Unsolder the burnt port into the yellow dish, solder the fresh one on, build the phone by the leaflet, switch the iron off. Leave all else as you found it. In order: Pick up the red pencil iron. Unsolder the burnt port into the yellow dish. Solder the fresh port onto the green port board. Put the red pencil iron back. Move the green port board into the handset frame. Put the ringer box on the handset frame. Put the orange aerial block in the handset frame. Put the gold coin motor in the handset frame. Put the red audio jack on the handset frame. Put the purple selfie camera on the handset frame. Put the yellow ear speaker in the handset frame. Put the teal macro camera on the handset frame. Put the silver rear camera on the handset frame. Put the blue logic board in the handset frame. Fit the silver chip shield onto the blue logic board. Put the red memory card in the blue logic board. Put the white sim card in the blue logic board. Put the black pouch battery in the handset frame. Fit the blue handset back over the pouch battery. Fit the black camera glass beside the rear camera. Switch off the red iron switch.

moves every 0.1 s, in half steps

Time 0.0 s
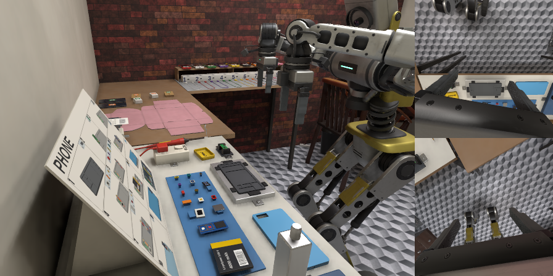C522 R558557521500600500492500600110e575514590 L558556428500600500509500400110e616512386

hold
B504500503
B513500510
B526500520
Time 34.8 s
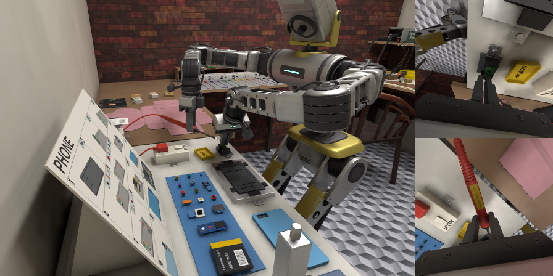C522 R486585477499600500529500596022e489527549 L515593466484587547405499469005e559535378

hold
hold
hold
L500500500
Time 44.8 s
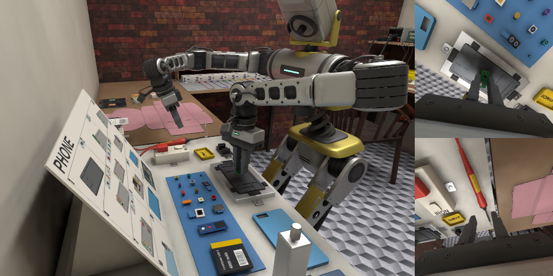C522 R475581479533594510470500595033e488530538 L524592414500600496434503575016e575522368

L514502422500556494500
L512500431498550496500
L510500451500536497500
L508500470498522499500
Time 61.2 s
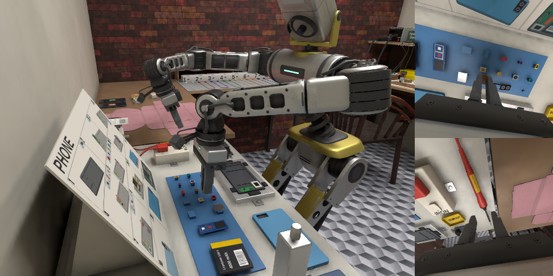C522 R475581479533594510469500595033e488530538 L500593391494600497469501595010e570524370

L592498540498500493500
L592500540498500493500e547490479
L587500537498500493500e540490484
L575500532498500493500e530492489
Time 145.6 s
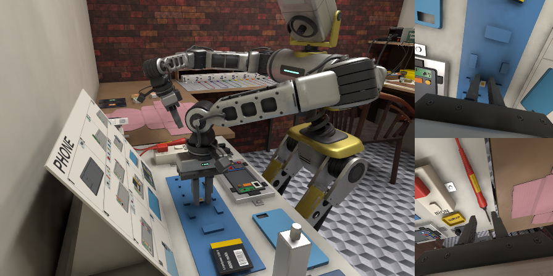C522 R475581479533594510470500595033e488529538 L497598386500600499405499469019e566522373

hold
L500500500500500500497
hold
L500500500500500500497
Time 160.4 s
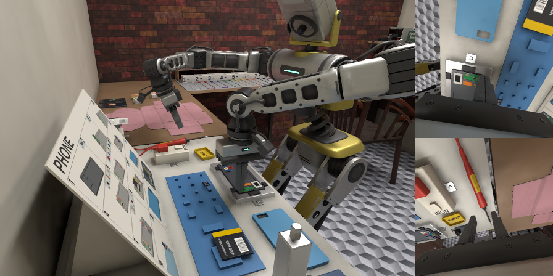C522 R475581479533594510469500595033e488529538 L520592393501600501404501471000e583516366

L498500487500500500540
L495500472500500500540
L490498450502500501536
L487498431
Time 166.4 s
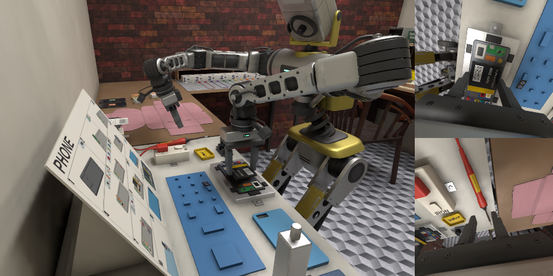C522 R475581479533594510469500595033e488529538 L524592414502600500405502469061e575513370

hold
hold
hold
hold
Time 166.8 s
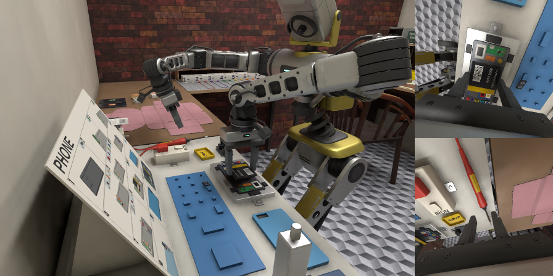C522 R475581479533594510470500595033e488529538 L524592414502600500405502469061e575513370

L497504500
L497510500e493498505
L499512502
L499510502
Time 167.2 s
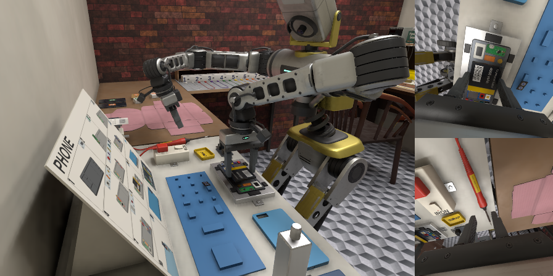C522 R475581479533594510470500595033e488529538 L524594414502600500405502469061e574513370

L500508500
L500506500
L499502502
hold
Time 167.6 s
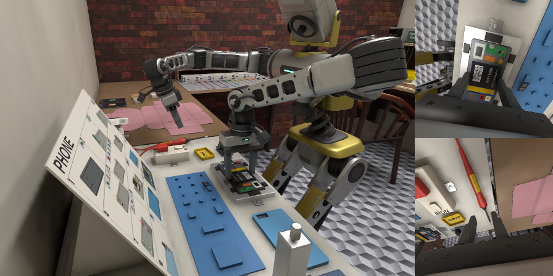C522 R475581479533594510470500595033e488529538 L524595414502600500405502469061e574514370

L496500502
L495502503
hold
L496502502
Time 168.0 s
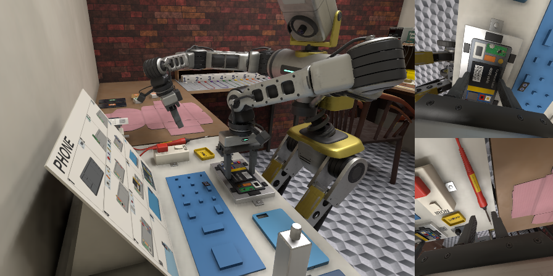C522 R476581479533594510469500595033e488529538 L524595414503600500405502469061e573514371

hold
L497502500502500501505
hold
hold
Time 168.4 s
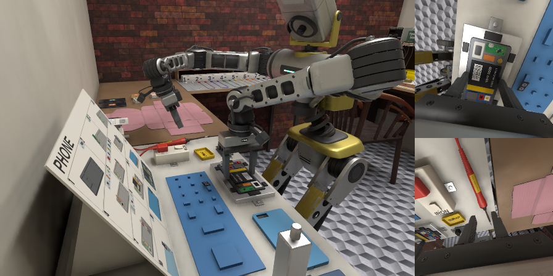C522 R475581479533594510470500595033e488529538 L523595414502600500405502469066e573514370

hold
hold
hold
hold
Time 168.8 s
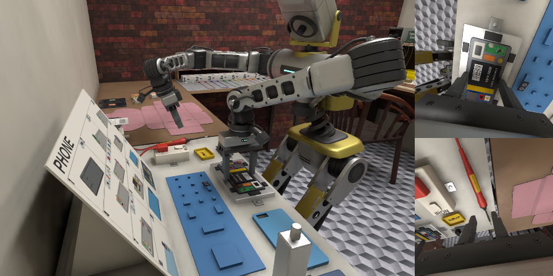C522 R475581479533594510470500595033e488529538 L523595414502600501405502469066e574514370

L500494500
L500488500
L502486491
L508490478500500500521
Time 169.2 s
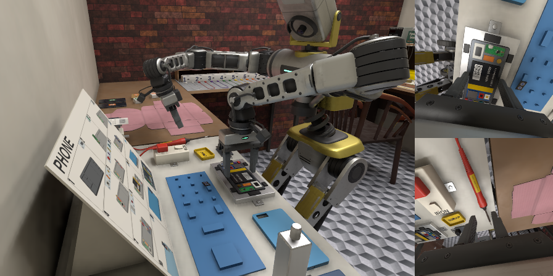C522 R475581479533594510470500595033e488529538 L523593413502600501405502469066e575514370

L516496453
L524500429499500502500
L531500411e572508472
L535500404e576508476
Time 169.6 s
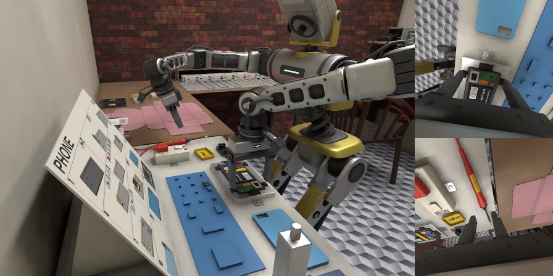C522 R475581479533594510470500595033e488529538 L529593397501600500405501469087e586515365

L532500401e578522477
L532502401499498502500e575536480
L535502401497498500500
L536500402
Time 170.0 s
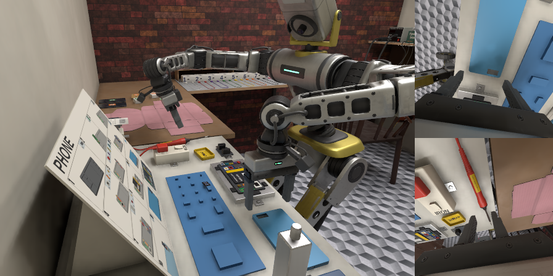C522 R475581479533594510470500595033e488529538 L536593376501600500405501469087e603521360

L531500408
L528500418499500502500
L521500442
L511500465
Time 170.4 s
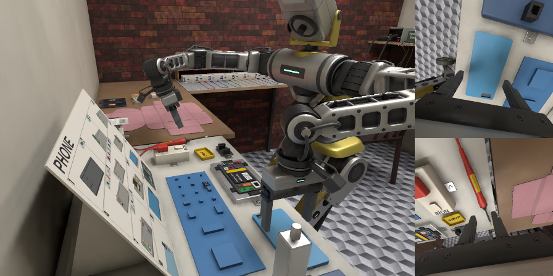C522 R475581479533594510470500595033e488529538 L542593360500600499405500469087e612524360

L503500484
L501500496
hold
hold
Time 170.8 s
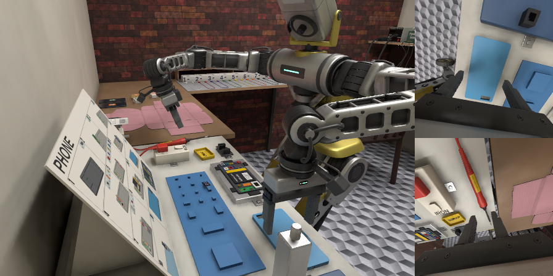C522 R475581479533594510470500595033e488529538 L542593359500600499405500469087e613525360

hold
hold
hold
L500508497
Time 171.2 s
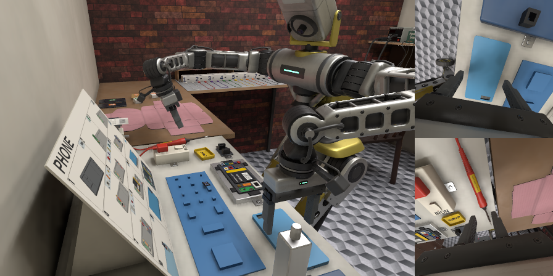C522 R475581479533594510470500595033e488529538 L542593359500600499405500469087e613525360

L498516496
L498522496
L498520499
L500516500
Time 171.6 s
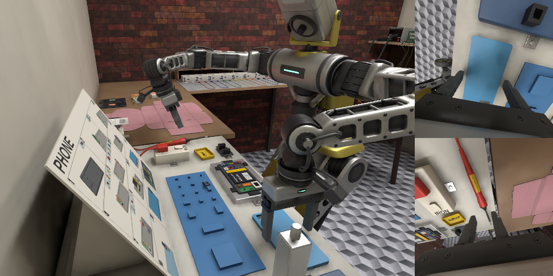C522 R475581479533594510469500595033e488529538 L542597358500600499405500469087e612525360

L500512500
L500510500
L500508500
hold
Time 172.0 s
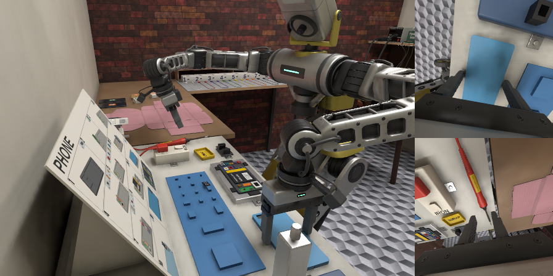C522 R475581479533594510469500595033e488529538 L542599358500600499405500469087e611526360

hold
L500500500500500500497
hold
L500500500500500500497
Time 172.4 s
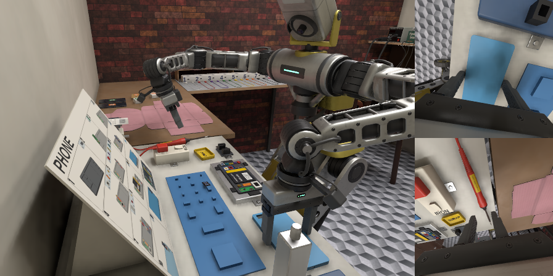C522 R475581479533594510470500595033e488529538 L542599358500600499405500469081e611526360

hold
L500500500500500500497
hold
L500500500500500500497
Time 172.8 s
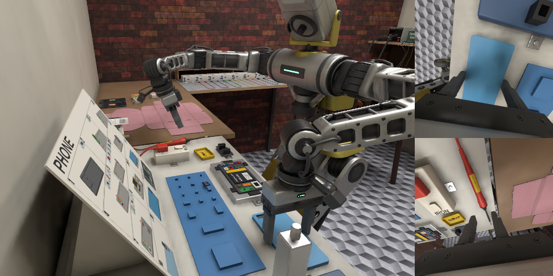C522 R475581479533594510470500595033e488529538 L542599358500600499405500469079e611526360

hold
hold
hold
L500494500
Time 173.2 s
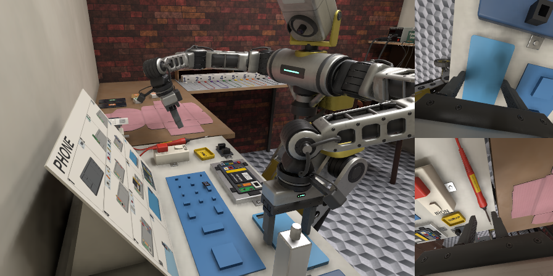C522 R475581479533594510470500595033e488529538 L542599358500600499405500469079e611526360

L500486500
L500476500
L498472506
L489472535
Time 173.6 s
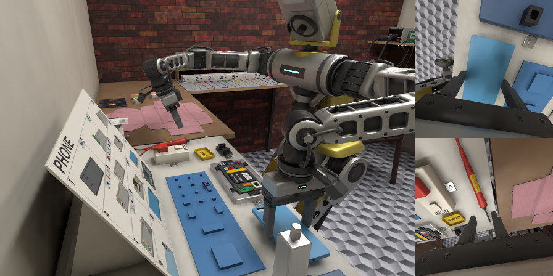C522 R475581479533594510470500595033e488529538 L542595359500600499405500469079e612525360

L478478568
L469488592
L465498602e448480503
L464500606502500501500e435474508
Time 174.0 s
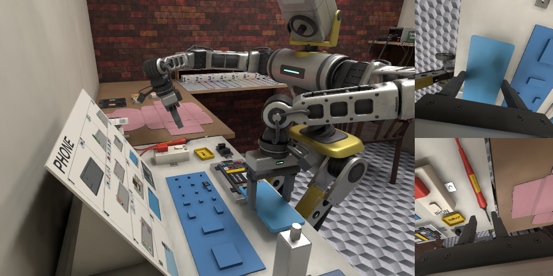C522 R475581479533594510469500595033e488529538 L535592380500600499405500469079e604522360

L464498606
L464498606
L466500605502500501500
L467500601
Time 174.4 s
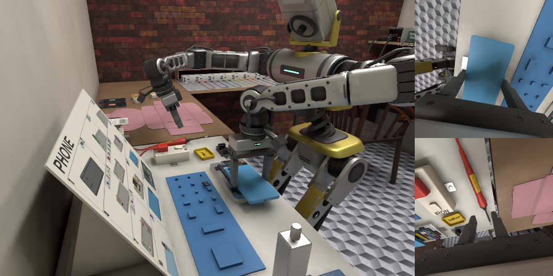C522 R475581479533594510469500595033e488529538 L528592400499600499405499469079e588518364

L470500590e424486530
L478500566e444488526
L486500541e469494515
L494502519e486498507
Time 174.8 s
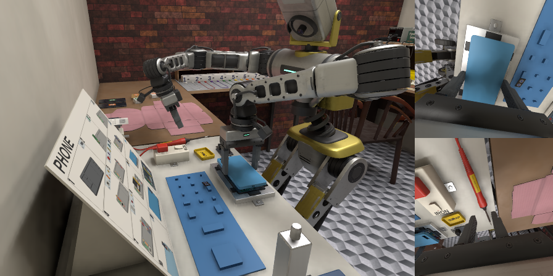C522 R475581479533594510469500595033e488529538 L523592415499600499405499469079e575516369

hold
L500500500502502501500
hold
L500500500500500500500
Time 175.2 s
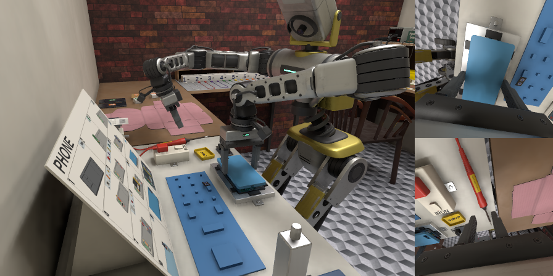C522 R475581479533594510469500595033e488529538 L523592415499600500405499469079e575516369

hold
hold
hold
hold
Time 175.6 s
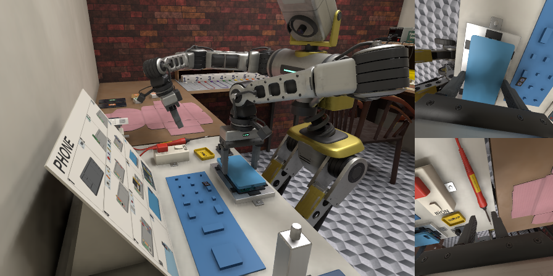C522 R475581479533594510470500595033e488529538 L523592415499600500405499469079e575516369

hold
L501506498
L501512498
L500514500
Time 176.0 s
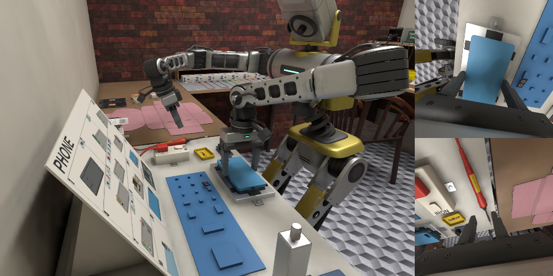C522 R475581479533594510470500595033e488529538 L523594415499600500405499469079e575517369

L500510500
L500506500
L500506500
L500504500
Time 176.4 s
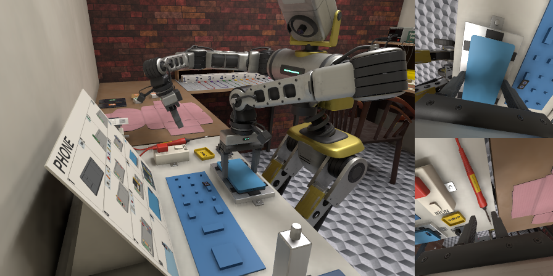C522 R475581479533594510470500595033e488529538 L523595415499600500405499469079e574518369

L501502498
L504504498
L505504497
hold
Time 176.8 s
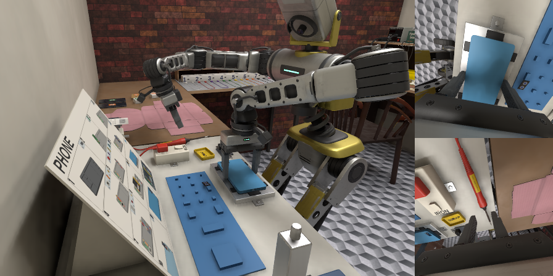C522 R475581479533594510470500595033e488529538 L524595415499600500405499469079e575518369

L500502500
hold
L499502502500500500505
hold
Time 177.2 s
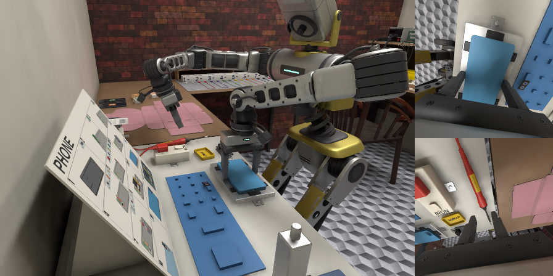C522 R475581479533594510469500595033e488529538 L524595415499600500405499469081e575518369

hold
hold
hold
hold
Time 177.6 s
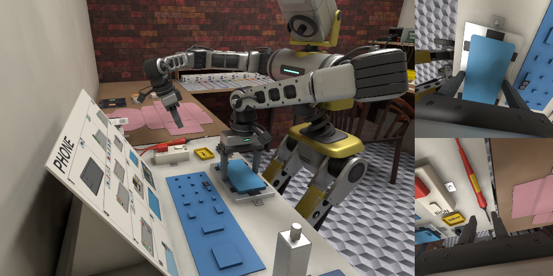C522 R475581479533594510469500595033e488529538 L523595415499600500405499469084e575518369

L500488500
L500480500500500500460
L500486500500500500460
L500498500501500498461
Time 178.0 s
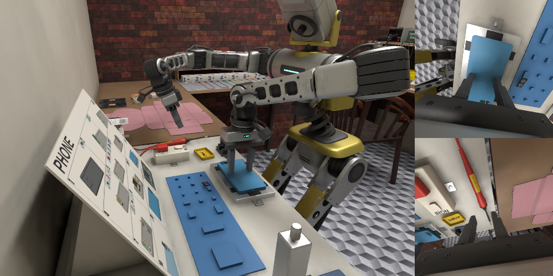C522 R475581479533594510470500595033e488529538 L524593415499600500405499469044e575517369

hold
L500502500
L500508500
L500516500
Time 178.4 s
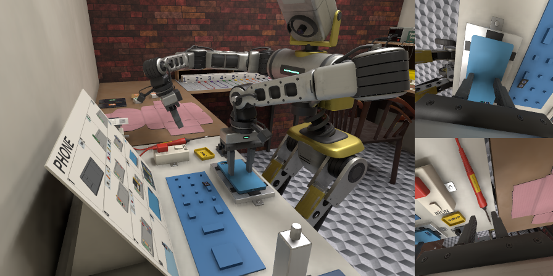C522 R475581479533594510469500595033e488529538 L524594415500600500405500469044e575518369

L500518500
L500520500
L500524500
L500528500
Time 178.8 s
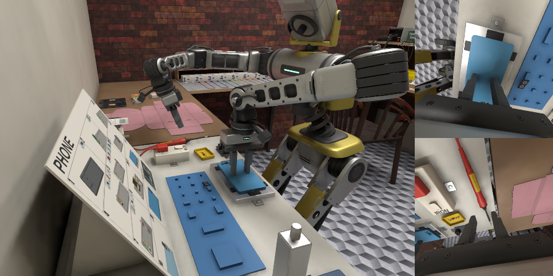C522 R476581479532594510469500595033e488529538 L524594415499600500405499469031e575518369

L500532500
L500536500
hold
hold
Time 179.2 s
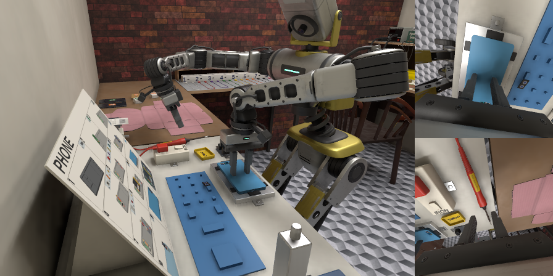C522 R476581479532594510469500595033e488529538 L524594415499600500405499469031e575518369

hold
L500530500
L500524500
L500516500
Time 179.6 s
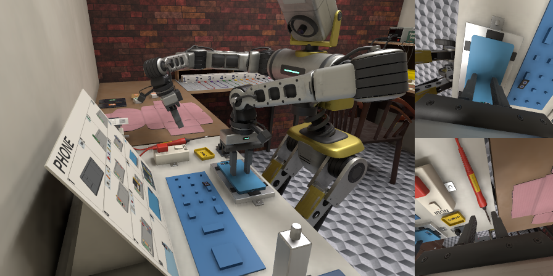C522 R476581479532594510470500595033e488529538 L523594415500600500405500469031e575518369

L497506497498500499500
L480492493494500498500e481486513
L458482485490500497492e466480524
L434486478484500494500e445488537
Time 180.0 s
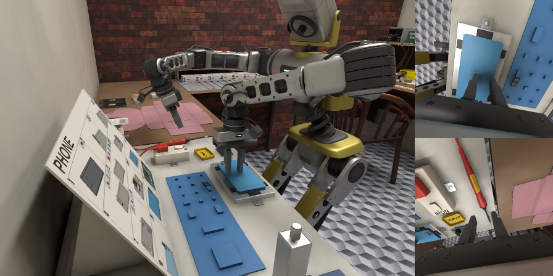C522 R475581479533594510470500595033e488529538 L517592413502600495405501469023e571516371

L421494475478500492500e432492549
L421500475478500492500
L432502478481500494500
L453502484487500497500
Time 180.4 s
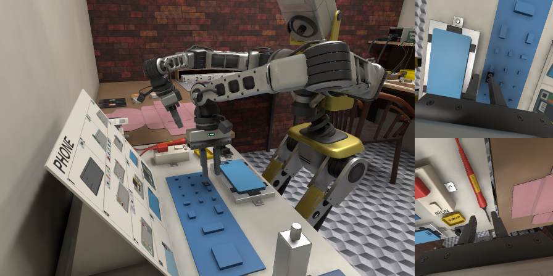C522 R475581479533594510470500595033e488529538 L503592408508598482405502469023e557516382

L471500491491500498500
hold
L496500499
hold
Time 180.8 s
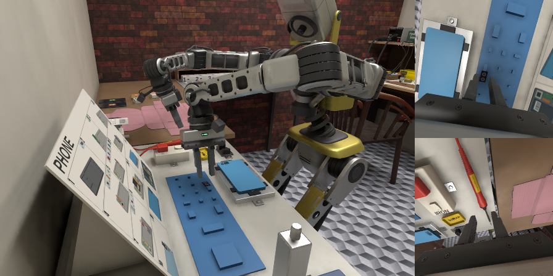C522 R475581479533594510469500595033e488529538 L499592407509597478405502469023e554517385

hold
hold
hold
hold
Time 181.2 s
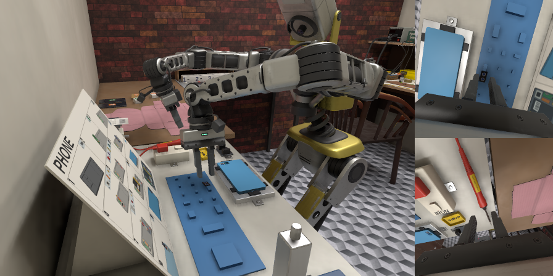C522 R475581479533594510470500595033e488529538 L499592407509597478405501469023e554517385

L500510500
L502518501
L502522501
L500520500
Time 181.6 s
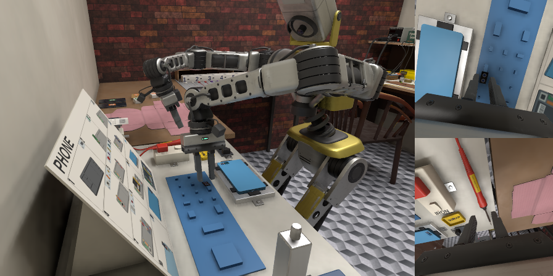C522 R475581479533594510470500595033e488529538 L500595407509597478405501469023e554518385

L500516500
L500514500
L500510500
L500508500
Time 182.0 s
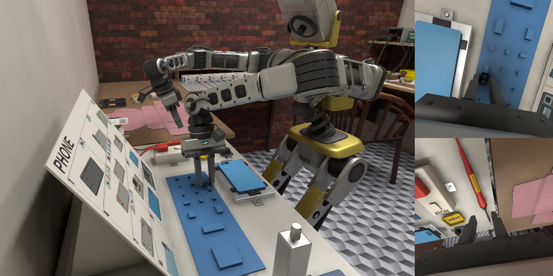C522 R475581479533594510470500595033e488529538 L500598407509597478405501469023e553520385

hold
hold
L500500500500500500497
hold
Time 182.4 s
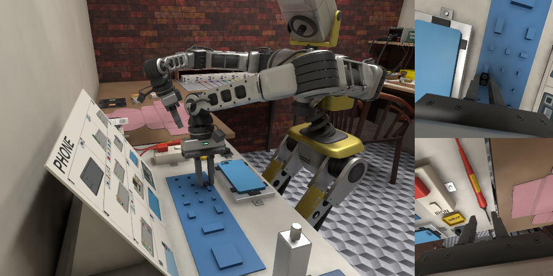C522 R475581479533594510470500595033e488529538 L500598407509597478405501469020e553520385

L500500500500500500497
hold
L500500500500500500497
hold
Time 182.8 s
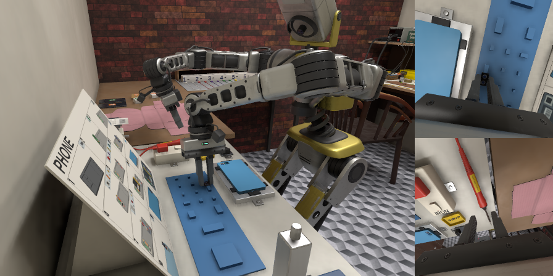C522 R475581479533594510470500595033e488529538 L500598407509597478405501469015e553520385

hold
hold
L500494500
L500486500
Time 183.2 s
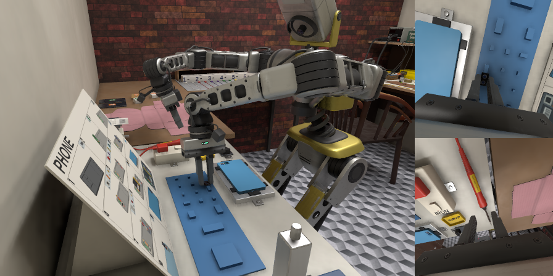C522 R475581479533594510470500595033e488529538 L500598407509597478405501469015e553520385

L500478500e504480501
L500474500500502500500
L503472508503516500500
L510474516504532501500
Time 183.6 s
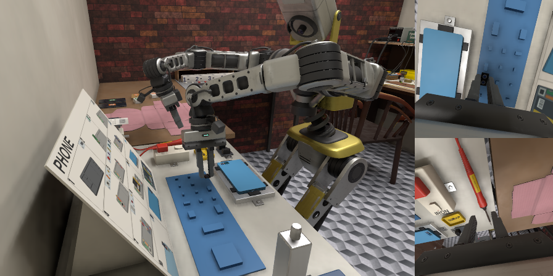C522 R475581479533594510470500595033e488529538 L500592408507597478403502477015e554516385

L515484523507548501500
L515496529509558502500
L515502531510562501500
L518500531510562498500e513500488
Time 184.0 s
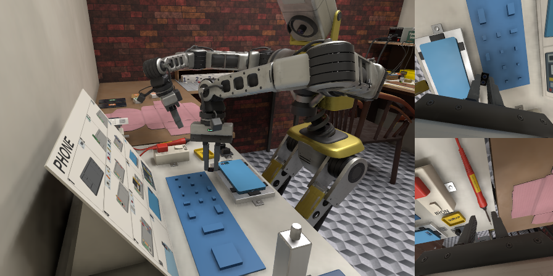C522 R475581479533594510470500595033e488529538 L504591415498599484402501519015e558516381

L518500531508562497500e511498491
L520500533508562497500e512500489
L520502533508562497500e512502489
L520502533510562495500
